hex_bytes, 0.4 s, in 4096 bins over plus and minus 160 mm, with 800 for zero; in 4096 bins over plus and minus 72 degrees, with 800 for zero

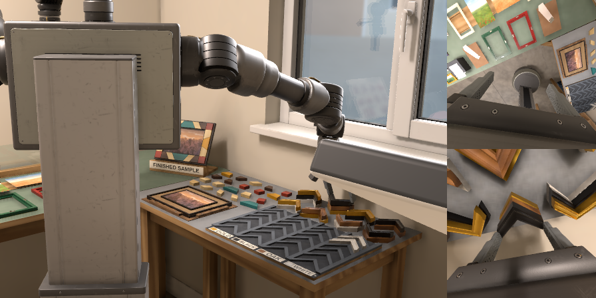R 415 569 1711, 33 90 28, -65 0 76, 87. L -549 122 1697, 0 100 0, 100 0 8, 110. Base. Camera 619, 0 23 97, 100 -2 0

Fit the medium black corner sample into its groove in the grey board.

9DF7DE6886D580A5834BF800800800800800800000800800800
